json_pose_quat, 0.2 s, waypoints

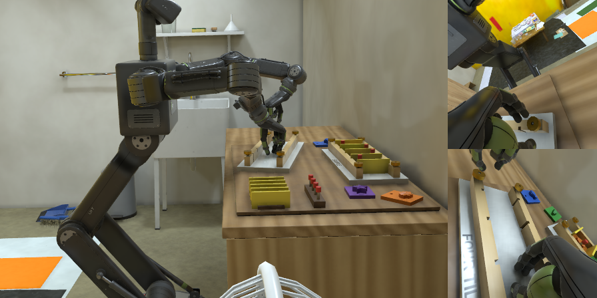R 443 29 45, 0 3 -100, 82 57 1, 16, tips 15 31 124, 23 63 125, 6 62 125, -10 41 66, -22 39 60. L 461 255 105, 1 0 -100, 97 26 1, 33, tips 15 -23 124, 23 -71 125, 6 -71 125, -10 -40 66, -21 -39 60. Base. Camera 311 -1806 445, -2 98 -21, 100 2 -3
{"right": {"position": [0.443, 0.029, 0.045], "rotation": [0.009, -0.466, -0.885, -0.012], "gripper": 0.016, "thumb": [0.015, 0.031, 0.124], "index": [0.023, 0.063, 0.125], "middle": [0.006, 0.062, 0.125], "ring": [-0.010, 0.041, 0.066], "little": [-0.022, 0.039, 0.060]}, "left": {"position": [0.461, 0.255, 0.105], "rotation": [0.002, 0.610, 0.793, 0.002], "gripper": 0.033, "thumb": [0.015, -0.023, 0.124], "index": [0.023, -0.071, 0.125], "middle": [0.006, -0.071, 0.125], "ring": [-0.010, -0.040, 0.066], "little": [-0.021, -0.039, 0.060]}, "base": [0.000, 0.000, 0.000]}

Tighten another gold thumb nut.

{"right": {"position": [0.443, 0.027, 0.031], "rotation": [0.006, -0.467, -0.884, -0.012], "gripper": 0.015, "thumb": [0.015, 0.032, 0.124], "little": [-0.021, 0.039, 0.060]}, "left": {"position": [0.466, 0.253, 0.106], "rotation": [0.002, 0.546, 0.838, 0.002], "index": [0.023, -0.070, 0.125]}}
